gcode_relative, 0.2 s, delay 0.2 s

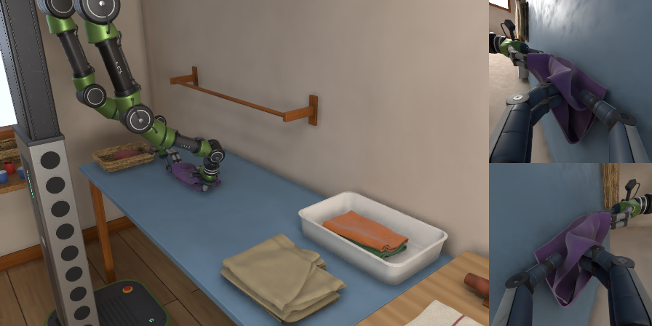R 453 -109 41, 8 84 -53, 13 52 84, 24, tips 0 -21 146, 12 20 147, -12 20 147. L 449 89 40, 7 -85 -53, -13 52 -84, 24, tips 0 21 145, 12 -20 146, -12 -20 146. Base. Camera -388 -1608 811, 54 75 -38, 80 -60 -3

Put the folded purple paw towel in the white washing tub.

T1 G91 G1 X-0.4 Y-9.0 Z1.3 A0.0 B0.0 C0.0 S24.2
T2 G91 G1 X0.3 Y9.6 Z-0.3 A0.0 B0.0 C0.0 S24.9
